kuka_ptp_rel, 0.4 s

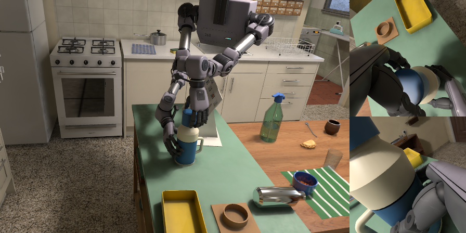R joints 35 -16 41 60 -37 -10, 638 100 899, 0 91 -43, 100 0 -1, 86, tips 15 -1 124, 25 101 125, 5 98 125, -15 98 122, -38 93 107. L joints 52 -19 54 -23 -100 56, 640 105 1052, -29 -30 -91, -63 -66 41, 82, tips 15 2 125, 25 -95 125, 5 -95 125, -15 -95 122, -38 -93 108. Torso joints 556. Base. Camera 1598 484 1582, -80 -38 -46, -46 88 8

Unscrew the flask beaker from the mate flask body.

R: GRIP(70.5)
L: PTP_REL {A1 1.32, A2 1.40, A3 -0.23, A4 10.22, A5 3.81, A6 -45.44}
L: GRIP(82.4)
